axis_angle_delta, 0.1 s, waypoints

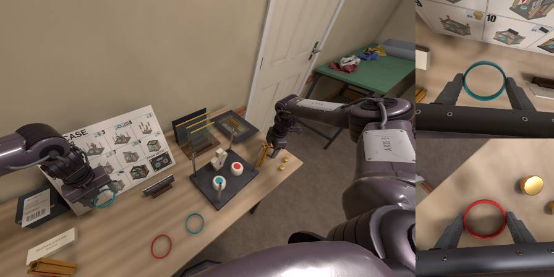R 499 -525 14, 0 0 -100, -95 32 0, 69. L 479 230 108, 0 0 -100, 35 -94 0, 68. Base. Head -21 46. Camera 132 -30 641, 65 -25 -72, -36 -93 0

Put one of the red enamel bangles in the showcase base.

right position: 0.0 0.0 3.4; rotation: -0.01 -0.01 1.00 17.6; gripper: 5.9
left position: -0.1 0.0 0.0; gripper: 5.9
base: 0.0 0.0 0.0
